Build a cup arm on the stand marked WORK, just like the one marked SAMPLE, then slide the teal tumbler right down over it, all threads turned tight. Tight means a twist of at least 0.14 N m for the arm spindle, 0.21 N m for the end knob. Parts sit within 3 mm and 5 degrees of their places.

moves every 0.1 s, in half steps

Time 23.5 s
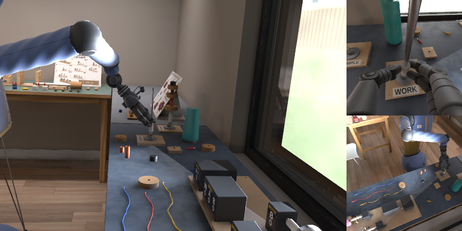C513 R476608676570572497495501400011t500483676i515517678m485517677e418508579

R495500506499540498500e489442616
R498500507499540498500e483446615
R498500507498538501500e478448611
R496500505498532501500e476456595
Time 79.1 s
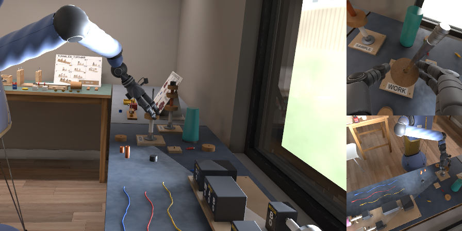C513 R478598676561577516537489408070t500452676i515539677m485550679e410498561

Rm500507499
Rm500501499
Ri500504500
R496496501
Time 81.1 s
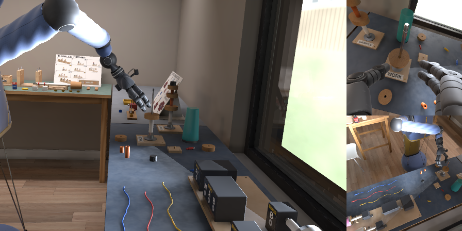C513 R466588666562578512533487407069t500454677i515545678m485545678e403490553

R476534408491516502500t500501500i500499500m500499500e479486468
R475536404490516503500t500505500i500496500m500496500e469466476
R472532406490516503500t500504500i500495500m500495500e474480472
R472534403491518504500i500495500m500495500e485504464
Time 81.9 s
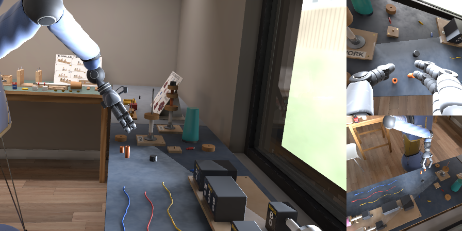C513 R456604624559580489513477403048t500465676i515535678m485535678e394485540

R480522437492512503500
R488516457494508502500
R494506479
hold
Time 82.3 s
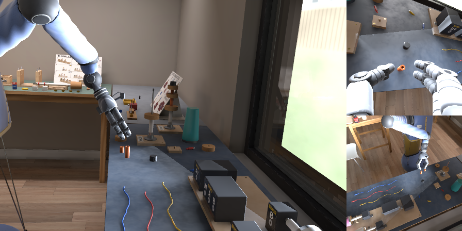C513 R454608614557580483508474404049t500464677i515535678m485535678e392485537

hold
hold
hold
hold
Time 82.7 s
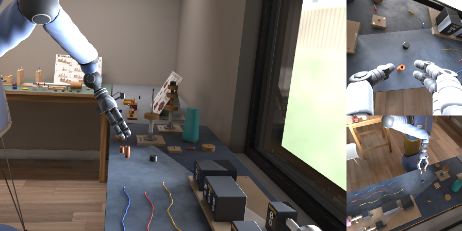C513 R453608614557580482508474404049t500464677i515535678m485535678e392485537

R504514499t500508500i500492500m500492500
R512530499t500512500i500488500m500488500
R518544497t500512500i500488500m500488500
R518544497t500512500i500488500m500488500e519534498
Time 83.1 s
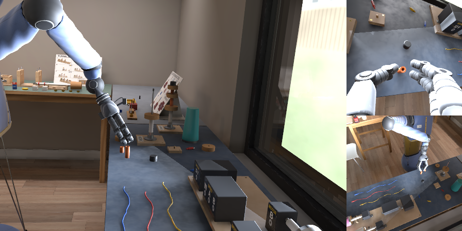C513 R456615613557580482507473404026t500476677i515524678m485524678e395489537

R510540497t500501500i500499500m500499500e516528501
R504528499t500504499i500496499m500497499
R500514500t500505500i500495500m500495500
Rt500505500i500495500m500495500
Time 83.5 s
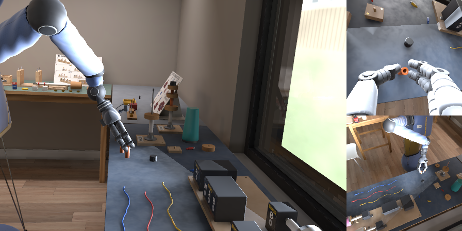C513 R458621613557580482507473404014t500482676i515518678m485518678e398493538

Rt500504500i500496500m500496500
Rt500501499i500500499m500499499
Rt500504498i500498499m500497499
Rt500506497i500496498m500495498
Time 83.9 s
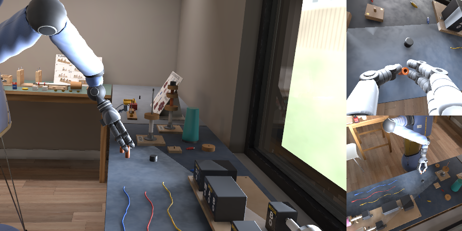C513 R458621613557580482508473404011t500483676i515516677m485518678e398493538

Rt500506498
R497496502500502500500t500506498m500494498
hold
R500496503500500500500i500499500m500493498
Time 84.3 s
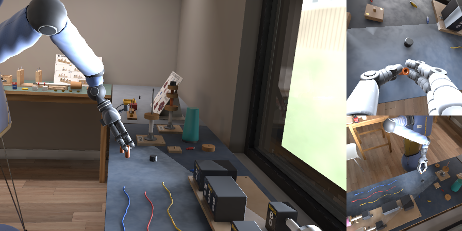C513 R458621613557580482507474404008t500485675i515512676m485518678e398493538

R498498501
hold
hold
hold
R498476504
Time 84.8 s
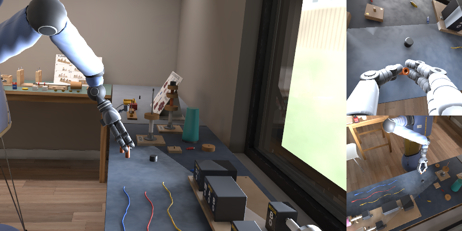C513 R458621613557580482507474404008t500485675i515512676m485518678e398493538

R498454504
R500430513500498500500
R504418525500496500500e476462498
R511414544500494500500e480458513
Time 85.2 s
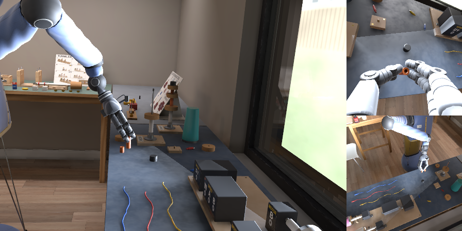C513 R458608615557580483508474404008t500485675i515512676m485518678e394487537

R514414559500490500500e485460524
R515420564500490500500
R518416567500488500500
R516420565500488500500
